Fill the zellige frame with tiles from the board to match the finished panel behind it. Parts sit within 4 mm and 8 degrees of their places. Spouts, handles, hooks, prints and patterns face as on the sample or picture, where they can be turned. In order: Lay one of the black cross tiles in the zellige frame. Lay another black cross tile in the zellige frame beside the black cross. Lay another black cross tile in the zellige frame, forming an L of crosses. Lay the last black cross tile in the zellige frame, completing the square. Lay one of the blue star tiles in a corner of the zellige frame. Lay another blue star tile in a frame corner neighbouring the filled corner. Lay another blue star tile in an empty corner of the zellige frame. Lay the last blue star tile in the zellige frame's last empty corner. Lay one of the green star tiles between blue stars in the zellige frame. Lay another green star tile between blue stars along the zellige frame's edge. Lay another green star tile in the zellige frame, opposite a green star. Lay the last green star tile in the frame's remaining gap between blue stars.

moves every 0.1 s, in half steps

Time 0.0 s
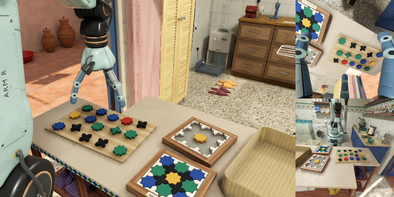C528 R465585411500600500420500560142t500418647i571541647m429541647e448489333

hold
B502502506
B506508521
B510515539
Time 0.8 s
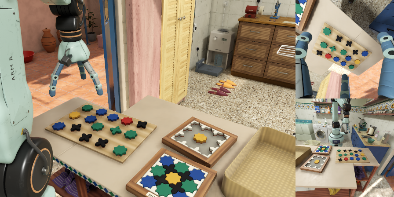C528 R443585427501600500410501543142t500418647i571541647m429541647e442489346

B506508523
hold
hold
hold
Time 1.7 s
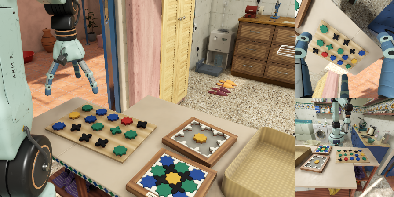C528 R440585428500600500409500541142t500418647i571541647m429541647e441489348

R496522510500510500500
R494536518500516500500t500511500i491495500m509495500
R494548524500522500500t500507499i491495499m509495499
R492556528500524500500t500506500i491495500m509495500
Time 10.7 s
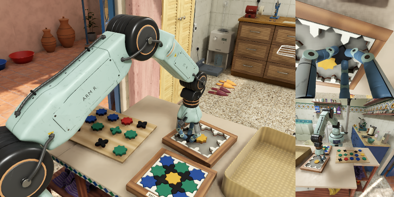C528 R539652450500600500445500584020t500477646i507504646m480512647e491538399

hold
Rt500501500i498500499m504498499
Rt500499500i500499500m500499500
Rt500498500i502501500m498501500
Rt500495500i504502500m496502500
Rt500489501i515509500m491505500
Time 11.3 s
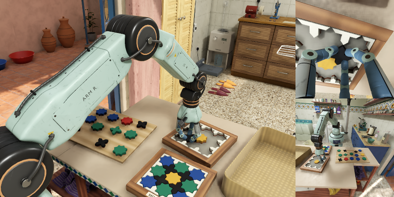C528 R539652450500600500445500584024t500475646i508505646m478513647e491539399

R500502500t500488500i521512499m490506499
Rt500494500i516509500m496502500
Rt500502500m501500500
R500490500
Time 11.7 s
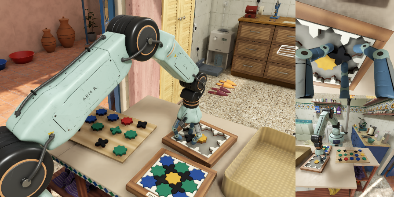C528 R539652450500600500445500584050t500465646i526515646m471517646e491539399

R500476500m502499500
R488464506500508500500
R466458516500524500500
R440464528500534500500
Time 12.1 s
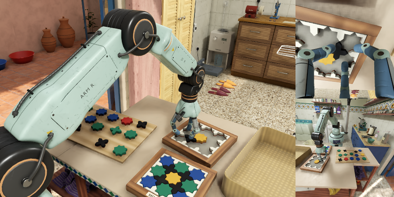C528 R536645452500600500452500588046t500469647i527515646m473516647e488534399

R420478538500536500500
R410492544500536502500
R408500544500536502500
R408500544500536500500
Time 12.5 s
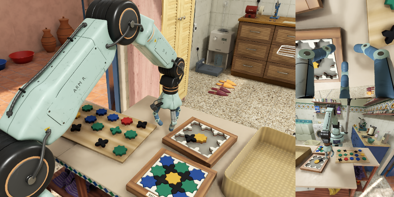C528 R518643460500600500477500597046t500469647i527515646m473516647e479529402

R406500544500538500500
R410504542500538502500
R418512540500536502500
R436520530500530502500
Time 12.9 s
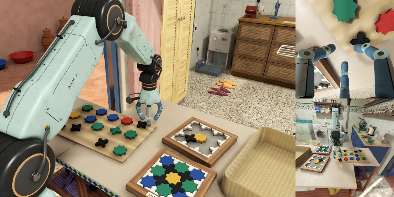C528 R498644469500600499505500600046t500469647i527515646m473516647e469529407

R460526520502524500500
R480526510502516500500
R494518504
R498510500
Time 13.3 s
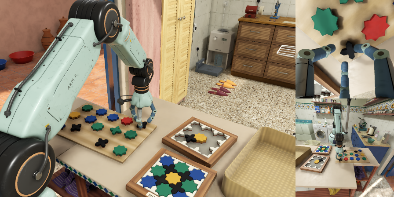C528 R493648472500600500517500599046t500469647i527515646m473516647e467531410

hold
hold
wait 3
R498502502
R496508504
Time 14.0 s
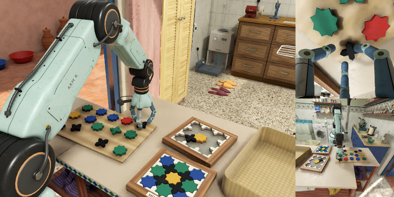C528 R492649472500600500517500599046t500469647i527515646m473516647e467532410

R496520502
R498528502
R500520500
hold
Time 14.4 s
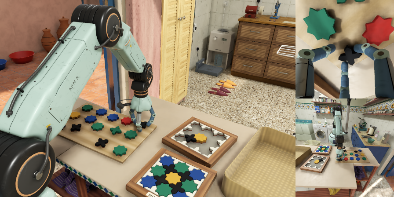C528 R492653472500600500517500599046t500469647i527515646m473516647e468534411

hold
R500500500
Rt500505500i496498500m504497500
hold
